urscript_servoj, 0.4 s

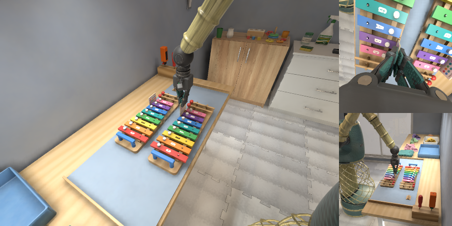R joints 138 6 4 106 -14 -33 93, 728 -235 120, -1 0 -100, 99 13 -1, 2. Torso joints 592. Base. Camera 371 293 581, 50 -58 -64, -78 -62 -5
servoj([2.4043, 0.1114, 0.0681, 1.8541, -0.2484, -0.5723, 1.6304])
rq_move(250)
set_torso([0.592])
set_base([0.000, 0.000, 0.0000])

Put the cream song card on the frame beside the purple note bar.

servoj([2.3930, 0.1093, 0.0663, 1.8545, -0.2474, -0.5599, 1.6298])
rq_move(255)
